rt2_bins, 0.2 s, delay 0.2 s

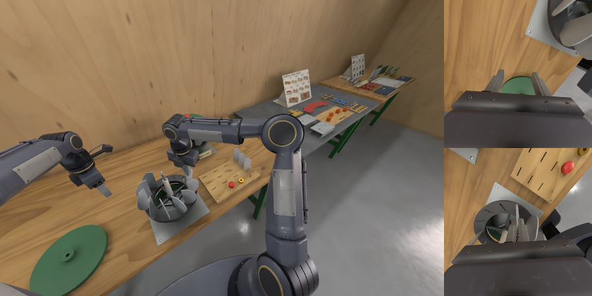R 477 -32 184, 1 0 -100, -64 -77 0, 2. L 513 284 177, 0 -1 -100, -86 -51 1, 60. Base. Camera 52 -29 672, 70 -26 -66, -35 -94 0

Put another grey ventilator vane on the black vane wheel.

0 128 127 125 128 128 128 255 128 128 128 128 128 128 116 128 128 128
